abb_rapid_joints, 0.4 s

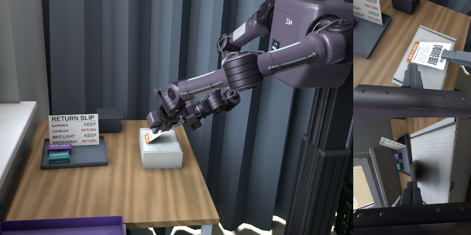R joints 24 55 -95 109 61 -40 -41, 456 -224 132, 88 -5 -46, -46 3 -89, 0. L joints 76 7 -113 72 -24 0 -99, 524 -157 146, 18 -61 -77, -96 -29 0, 0. Torso joints 857. Base. Camera 774 1217 792, -22 -90 -39, -98 21 6
T_ROB_R: MoveAbsJ [24.4,55.4,-94.9,108.9,60.9,-40.2,-40.8], vmax, fine, tool0;
T_ROB_R: g_MoveTo 0.0;
T_ROB_L: MoveAbsJ [76.3,7.3,-112.7,72.1,-23.7,-0.1,-99.4], vmax, fine, tool0;
T_ROB_L: g_MoveTo 0.0;
Set_torso [856.6];
Set_base [0.0,0.0,0.0];

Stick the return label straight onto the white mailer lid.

T_ROB_R: MoveAbsJ [23.1,52.2,-97.7,103.3,63.3,-37.9,-39.0], vmax, fine, tool0;
T_ROB_R: g_MoveTo 0.3;
T_ROB_L: MoveAbsJ [71.1,-3.9,-111.2,60.3,-24.0,-5.7,-94.3], vmax, fine, tool0;
T_ROB_L: g_MoveTo 0.2;
Set_torso [855.7];
Set_base [-0.1,0.1,0.0];
